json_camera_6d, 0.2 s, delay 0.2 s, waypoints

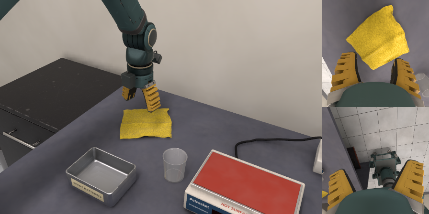R -20 241 132, -2 83 56, -50 47 -73, 87. L -57 -15 847, -2 83 55, 77 37 -53, 66. Camera 537, 2 -83 -56
{"right": {"position": [-0.020, 0.241, 0.132], "rotation": [0.866, 0.291, -0.406, -0.499, 0.474, -0.725], "gripper": 0.087}, "left": {"position": [-0.057, -0.015, 0.847], "rotation": [0.641, -0.412, 0.648, 0.767, 0.367, -0.526], "gripper": 0.066}}

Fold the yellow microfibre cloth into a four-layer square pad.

{"right": {"position": [-0.020, 0.241, 0.133], "rotation": [0.866, 0.292, -0.406, -0.499, 0.473, -0.726], "gripper": 0.087}, "left": {"position": [-0.050, -0.003, 0.856], "rotation": [0.427, -0.491, 0.759, 0.904, 0.250, -0.347], "gripper": 0.062}}
